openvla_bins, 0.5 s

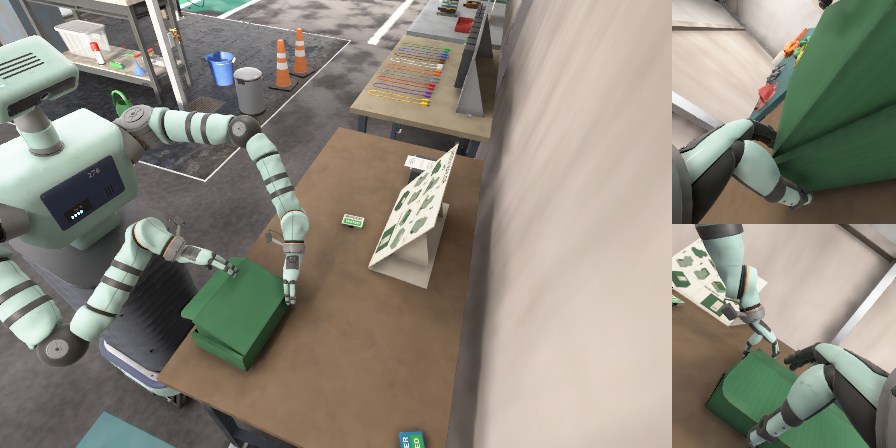R -309 123 931, 40 57 72, 85 5 -52, 81, tips 12 -10 103, 18 89 104, 3 90 105. L -129 194 981, -3 83 56, -5 -56 83, 61, tips 13 -3 105, 18 -76 105, 4 -76 105. Base. Camera 1695, 4 -69 -72

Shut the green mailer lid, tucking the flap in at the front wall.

133 135 131 121 139 117 255 128 128 128 128 128 128 128 128 128 128 128 128 128 128 128 191 128 128 128 128 128 128 128 128 128 128 128 128
